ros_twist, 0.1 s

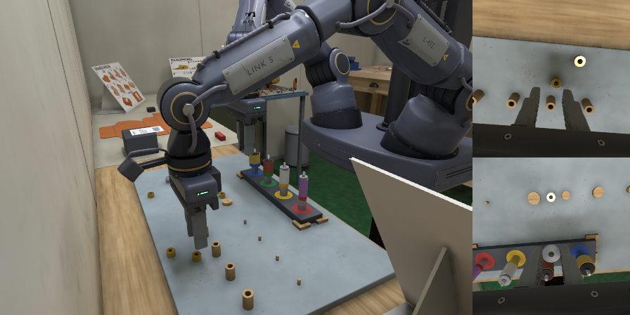R 459 -16 936, 1 0 -100, 0 -100 0, 23. L 648 170 871, -1 0 -100, 0 -100 0, 29. Base. Camera 756 577 1174, -39 -85 -37, -90 43 -3

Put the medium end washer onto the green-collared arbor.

right_twist: {linear: {x: -0.156, y: 0.034, z: 0.012}, angular: {x: 0.00, y: 0.00, z: 0.00}}
right_gripper: {position: 0.000}
left_twist: {linear: {x: 0.002, y: -0.003, z: -0.072}, angular: {x: 0.00, y: 0.00, z: 0.00}}
left_gripper: {position: 0.029}
cmd_vel: {linear: {x: 0.000, y: 0.000}, angular: {z: 0.00}}
